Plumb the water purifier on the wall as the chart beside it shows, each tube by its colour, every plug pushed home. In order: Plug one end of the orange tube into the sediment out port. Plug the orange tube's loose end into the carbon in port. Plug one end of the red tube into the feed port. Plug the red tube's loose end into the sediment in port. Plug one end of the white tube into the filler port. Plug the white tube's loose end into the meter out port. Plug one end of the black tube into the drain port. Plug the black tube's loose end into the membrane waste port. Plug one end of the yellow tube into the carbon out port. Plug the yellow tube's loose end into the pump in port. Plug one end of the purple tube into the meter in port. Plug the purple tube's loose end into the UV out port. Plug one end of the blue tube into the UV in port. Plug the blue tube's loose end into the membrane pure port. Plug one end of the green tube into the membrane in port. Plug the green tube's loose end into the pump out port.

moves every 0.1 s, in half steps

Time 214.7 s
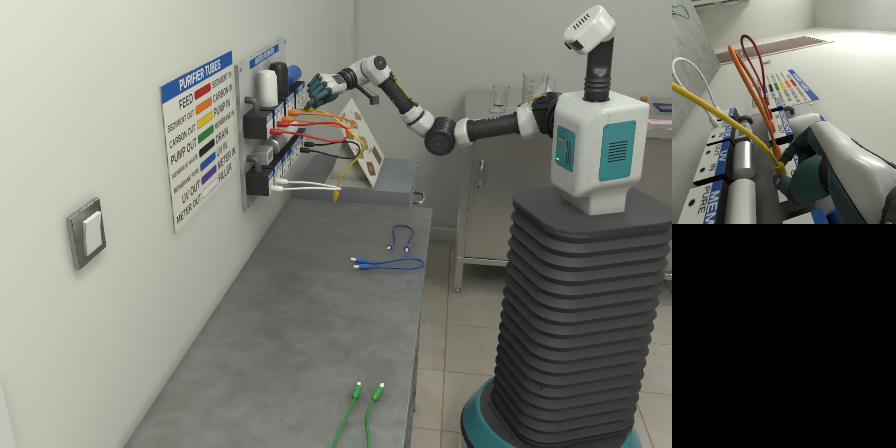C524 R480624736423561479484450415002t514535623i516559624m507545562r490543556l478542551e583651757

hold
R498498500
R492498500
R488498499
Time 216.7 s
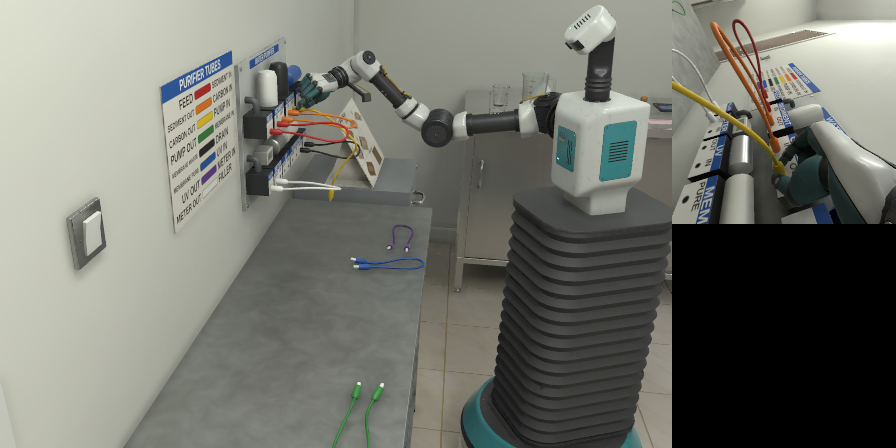C524 R474624736426564479481450415002t516535623i516559624m507545562r490543556l478542551e579643752

R489500503
R486502505
R484502504
R484504504
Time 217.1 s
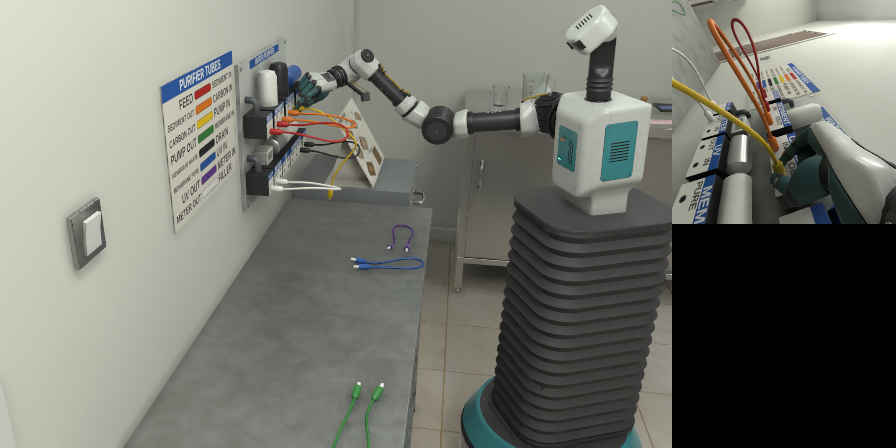C524 R473624737426564479481450415002t518535624i517558624m507545562r490543556l478542551e578641752

hold
R493502502
R498502501
R502502499
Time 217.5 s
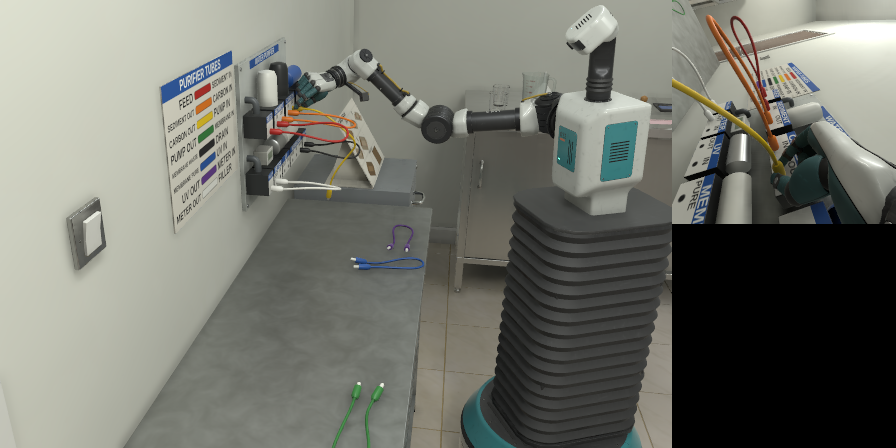C524 R472624737426564479481450415002t517535624i517558624m507545562r490543556l478542551e578640752

R507502498
R511500497
hold
hold
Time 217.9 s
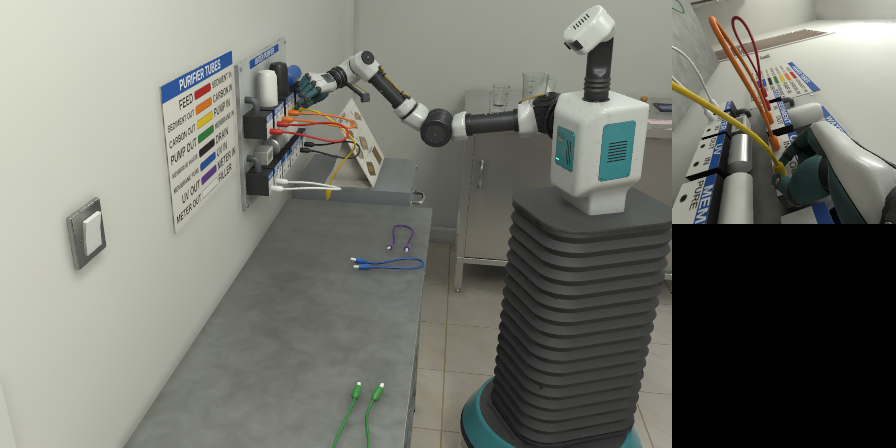C524 R473624737426564480481450416002t515535623i516558624m507545562r490543556l478542551e579643753

hold
hold
hold
hold
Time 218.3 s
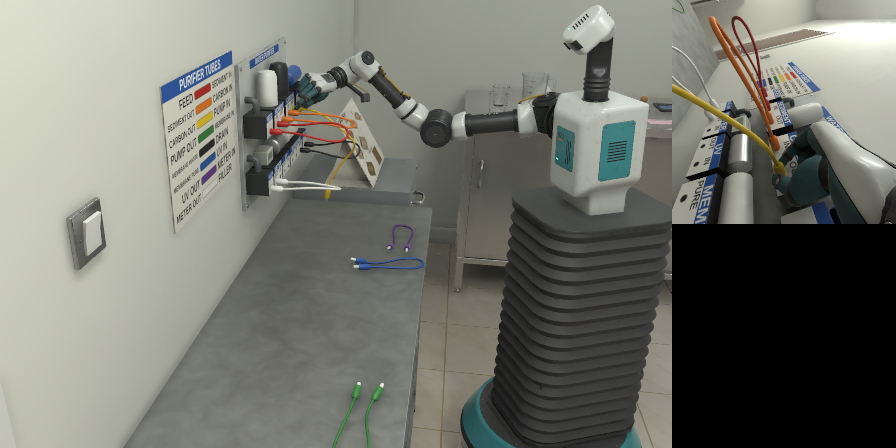C524 R473624737426564480481450416002t515535623i516558624m507545562r490543556l478542551e579643753

R502498499t504528488i505472486
R498498500t502511497i502489496
Rt500499500i500501500
Rt500498500i500503500
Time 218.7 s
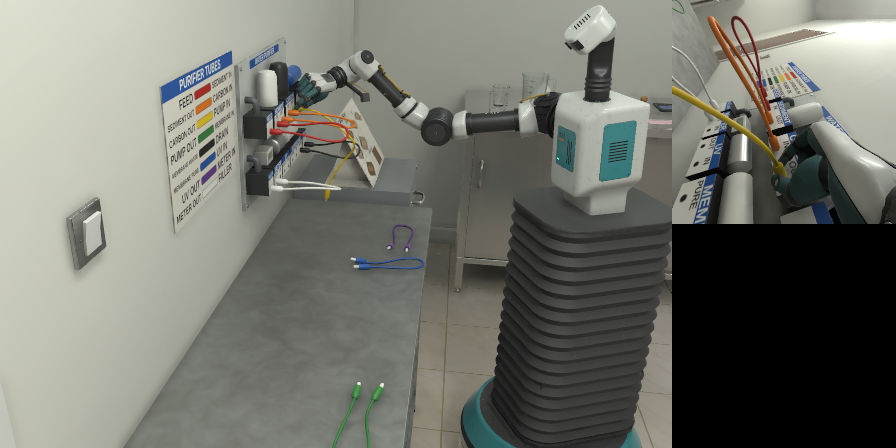C524 R473624737426564480480450416005t515533624i516560624m507545562r490543556l478542551e578642752

Rt499496499i499505500
R504494501t500491500i499509500m500500502r500498503l500499501
R518476509i499510501m500499506r500498506l501498505
R534458519500500502500t500496501i499504501r500498506l500498504
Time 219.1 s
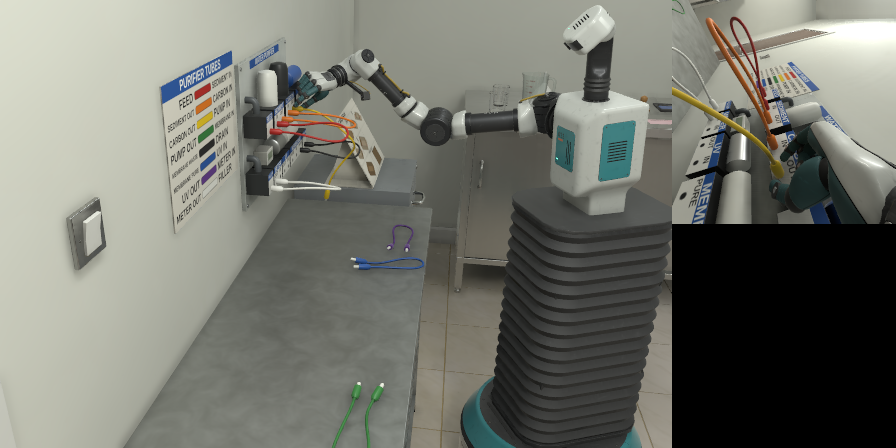C524 R474622738426564480480450415018t515525624i515570625m507544566r490541560l478540554e579642753

R551452519m500500506r500500503l501499506
R561458511i500498500m500500506r500500502
R558468500m500500502r500500502l501499504
R547476495m500500502r500500502l500500502
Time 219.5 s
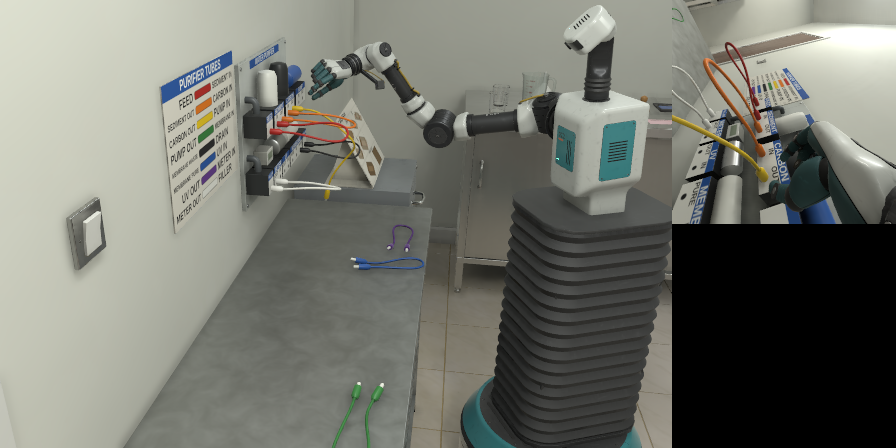C524 R485614741425563480481450416017t515525624i515569625m507544572r490540564l479539559e582646760

R529486493m500500502r500500502l500500501
Rr500500502
hold
hold
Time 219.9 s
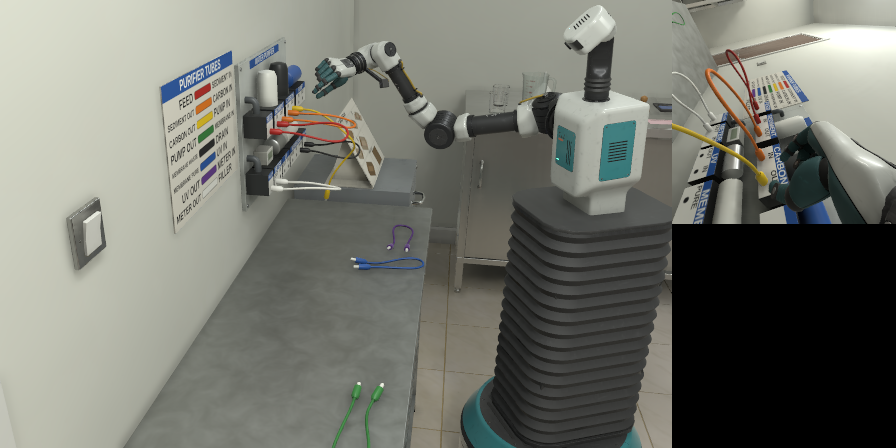C524 R487614740425563480481450416017t515525624i515569625m507544574r490540566l478539559e583647762

R501502496501508494500
R498510493501518488500
R497516489500530484500
R499516487499538481500
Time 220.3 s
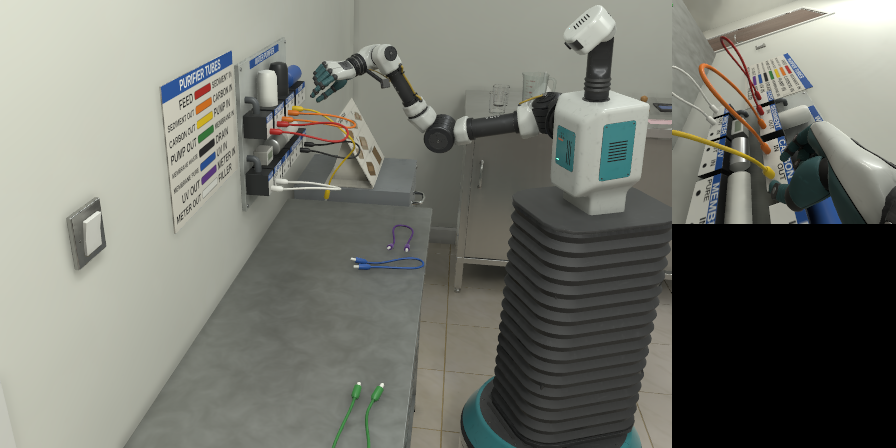C524 R486617740429570491464453420017t515525624i515569625m507544574r490540566l479539559e582649758

R505512489494546482500
R510508492490552483500
R519500497486556488500
R525492498483558494500
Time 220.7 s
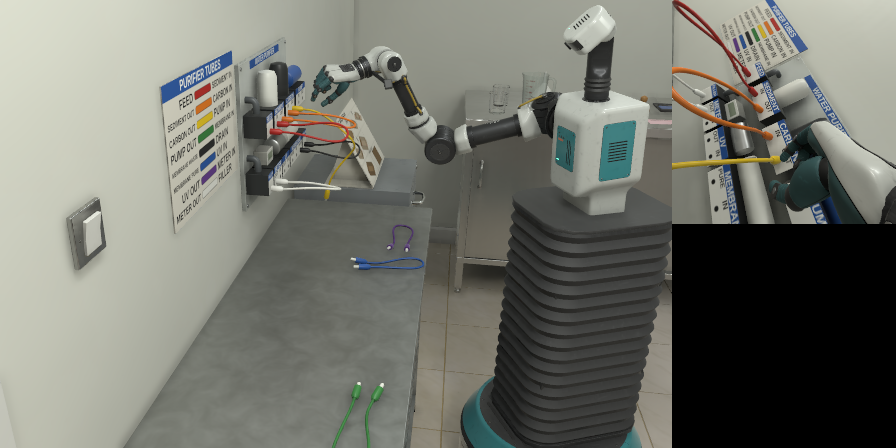C524 R488619740437577509433452443017t515525624i515569625m507544574r490540566l479539559e581655747

R533488500480558499500
R537488501475556502500
R540488504472554505500
R544492505471554507500
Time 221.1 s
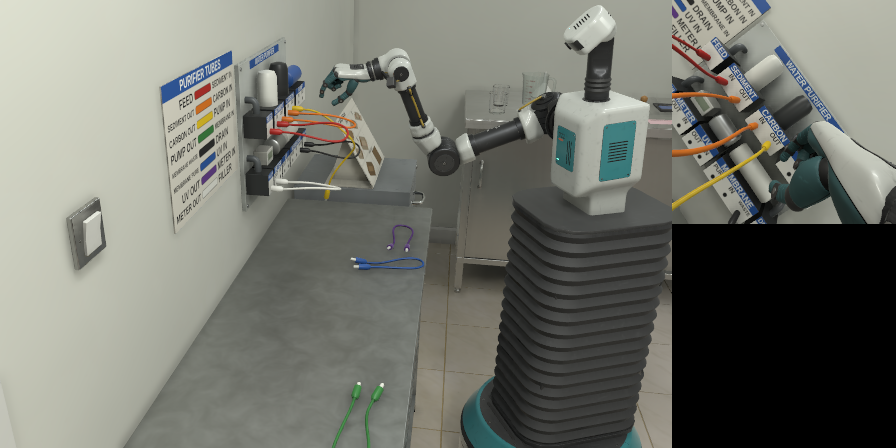C524 R496618741442579518419444483017t515525624i515569625m507544574r490540566l479539559e581660736

R544496505471554509500
R545502503468552511500
R545510503466550514500
R544516505467548516500
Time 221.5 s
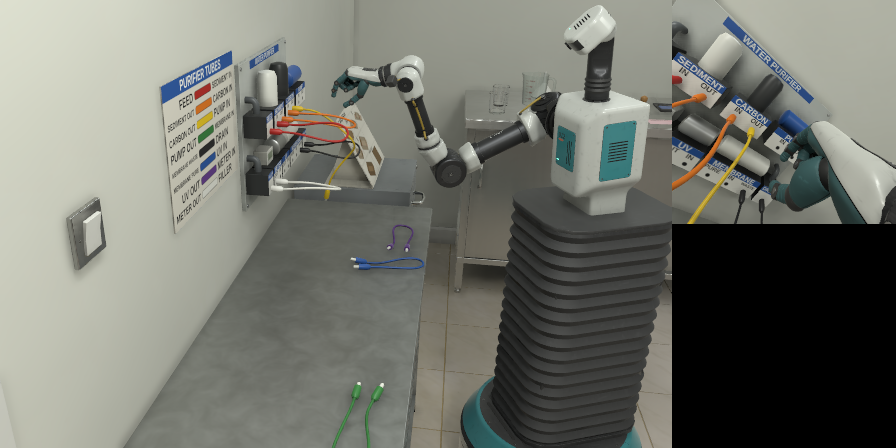C524 R504619742442579520426439526017t515525624i515569625m507544574r490540566l479539559e584666726

R542528505466548518500
R540536504466546518500
R537550501466546520500
R533562500467546523500
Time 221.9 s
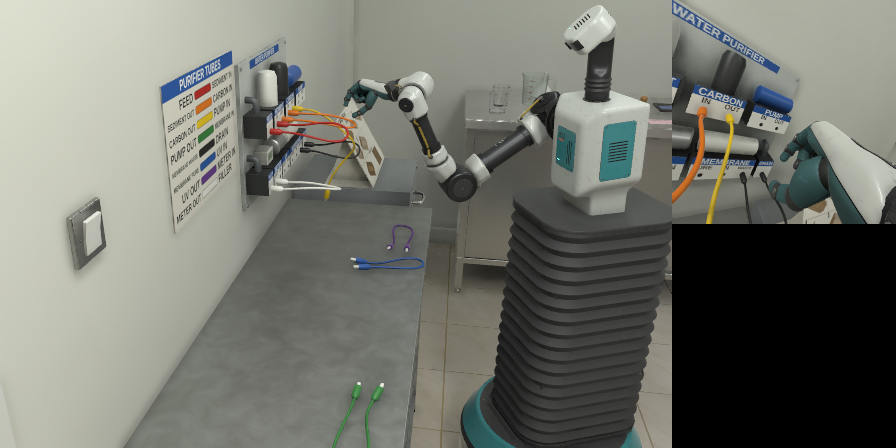C524 R512628743438575520449441563017t515525624i515569625m507544574r490540566l479539559e590675719

R524578496469542523500
R516594494474536522500
R508614492477528519500
R504628491479522517500
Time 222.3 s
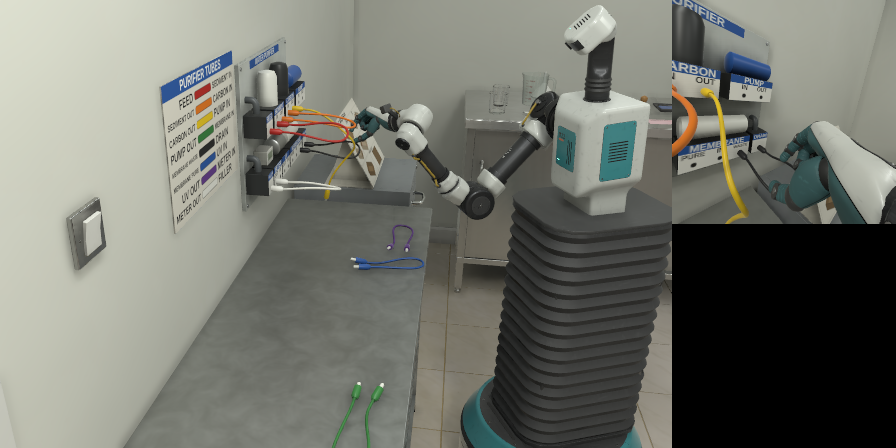C524 R514649743432570522474449582017t515525624i515569625m507544574r490540566l479539559e603688715

R505634489482516516500
R509638488484512515500
R516634487484510513500
R516626487486508513500
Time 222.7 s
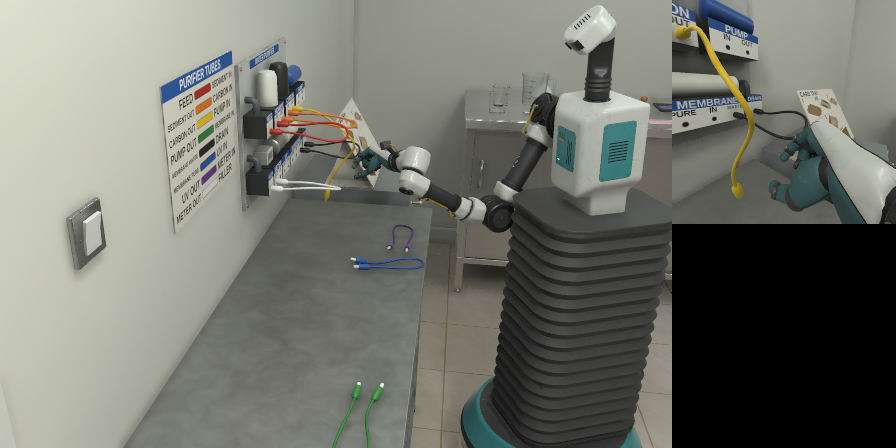C524 R516677740427565520487457589017t515525624i515569625m507544574r490540566l479539559e620699716

R498602491489506512500
R476576496490504508500
R460538502
R455510505
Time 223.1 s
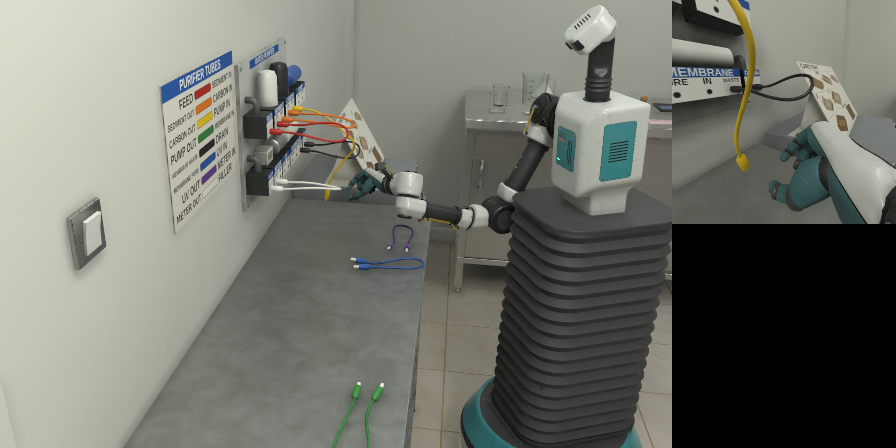C524 R510691740425563519491462592017t515525624i515569625m507544574r490540566l479539559e624701719

R470494503
hold
hold
hold
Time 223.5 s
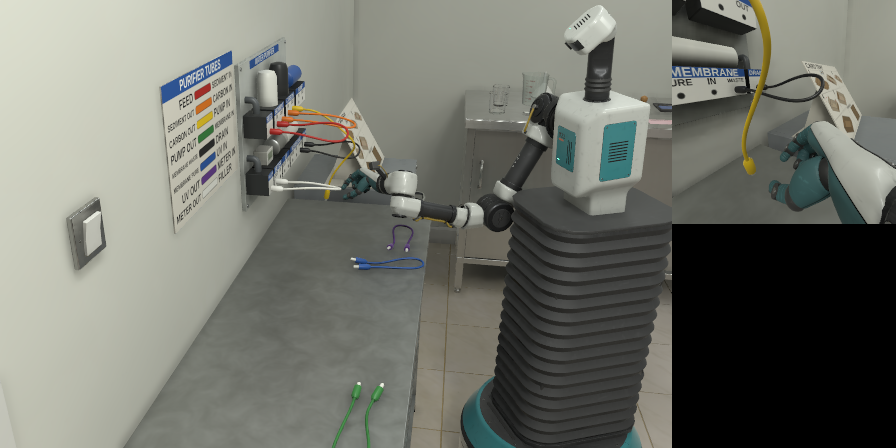C524 R508691740425563519491462592017t515525624i515569625m507544574r490540566l479539559e620699719

R482498498499500504500
R462500496499498506500
R452498496499498506500
R454498495
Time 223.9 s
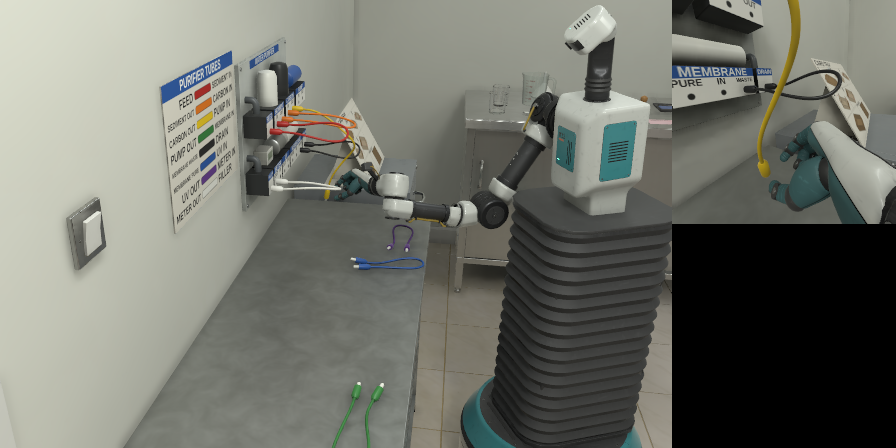C524 R500692740423561517491463592017t515525624i515569625m507544574r490540566l479539559e615697719

R464494495
R474494496
R486494497
hold
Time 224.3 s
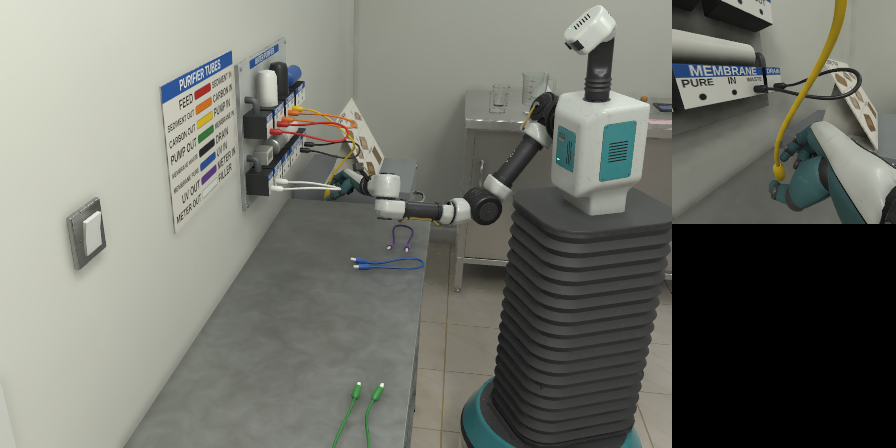C524 R495691739423561517491463592017t515525624i515569625m507544574r490540566l479539559e610694719

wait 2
Rt500504499i500497499
R500498498t501513497i501488497m500500498r500500498l500500498
Rt500504500i500496500m499500501r500500501l501500500
Rr500500501
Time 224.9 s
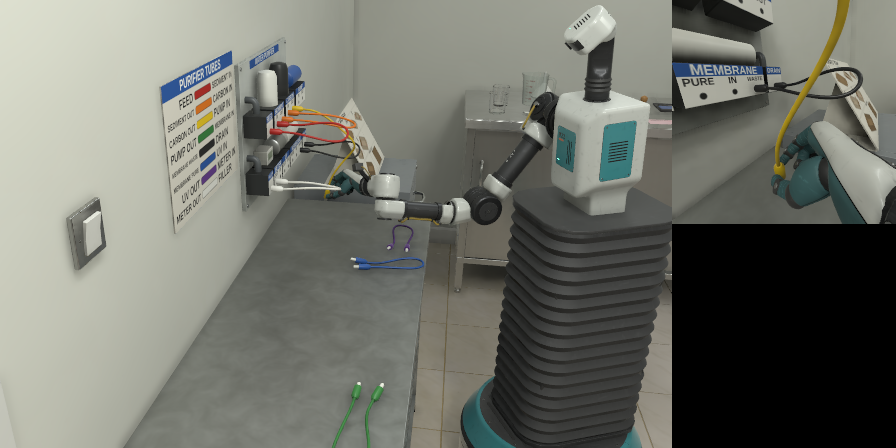C524 R494692739423561517491463592005t515533623i516562624m506544573r490540565l479539558e610694719

Rt500503499i500497499m500500501r500500501
Rt502521493i503479493m500500497r500500497l500500498
Rt500499501i500502501m500499500r500500499l500499500
Rt501507498i501494498m500500499r500500499l500500499
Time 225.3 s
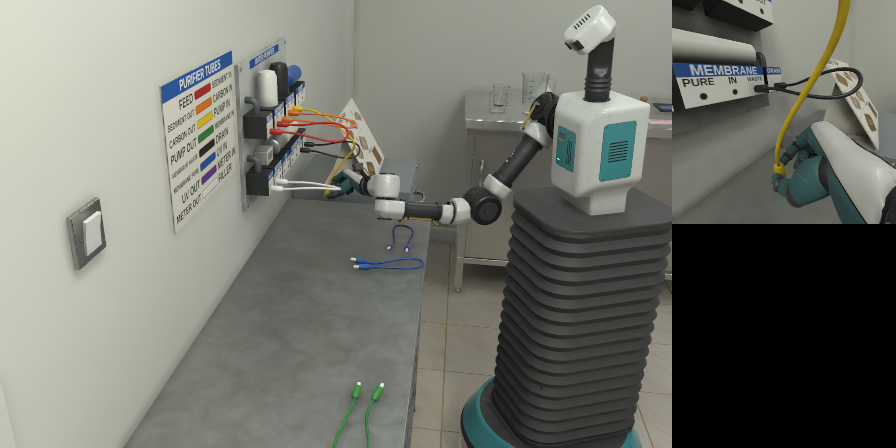C524 R494692739423561517491463592003t515534623i516561624m506544572r490540564l479539558e610694719

Rt502517494i503484494m500500497r500501498l500501498
Rt502520492i503481492m500500497r500500497l501500497
Rt502525489i504476489m500500497r500500497l501500498
Rt503529486i505472486m500500497r500500497l500500498
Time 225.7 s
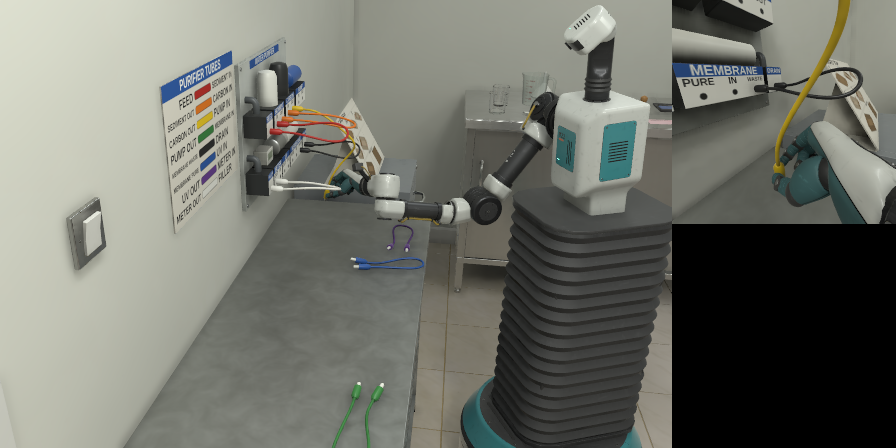C524 R494692739423561517491463592001t515535623i516560624m506544570r490540562l479539556e610694719

Rt504531484i506469483m500500497r500500497l500500498
Rt505533484i505467482m500500497l500501498
Rm500500497r500501497l500501498
Rm500500497l500501498
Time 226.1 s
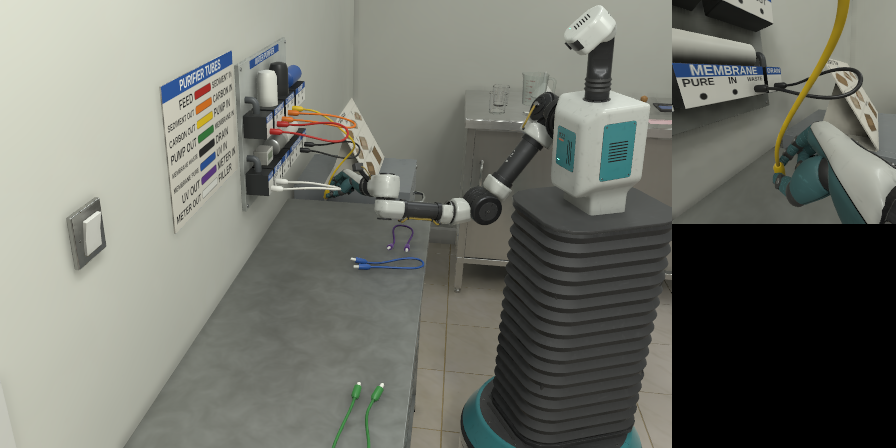C524 R494692739423561517491463592001t515536623i516560624m506544566r490540559l479540553e610694719

Rt506533483m500500497l500501498
Rm500501498r500501498
hold
hold
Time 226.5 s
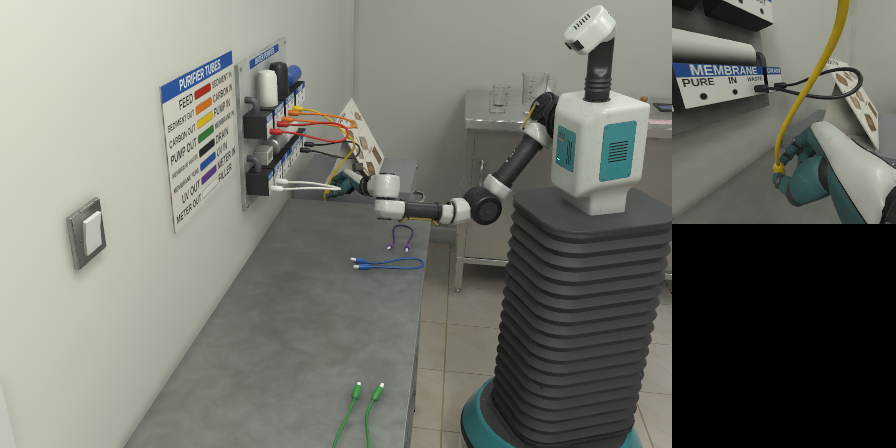C524 R494692739423561517491463592001t515536623i516560624m506545563r490542556l478541551e610694719

R527494501r499501499
R549486500500498500500
R559458496502494499500
R551422494507488498500
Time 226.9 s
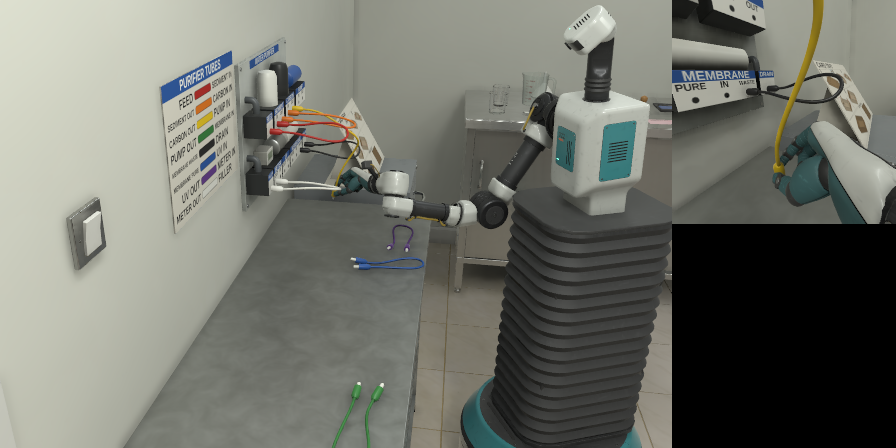C524 R502688739423561516489462592001t515536623i516560624m506545563r490542556l478541551e616697719

R534394490511482497500
R516382485514474495500
R497398489517468492500
R486428497522462487500
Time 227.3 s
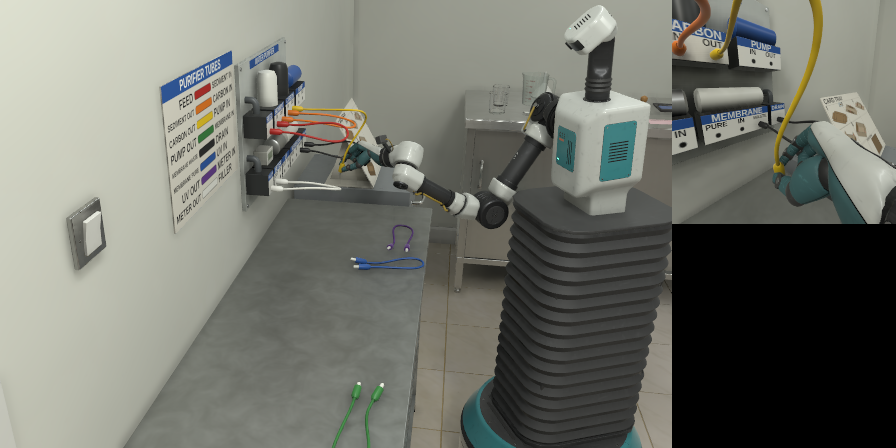C524 R506667737423563508472455585001t515536623i516560624m506545563r490542556l478541551e614696718

R475456502525456482500
R468476502528452480500
R466488504529452483500
R467496506531450485500
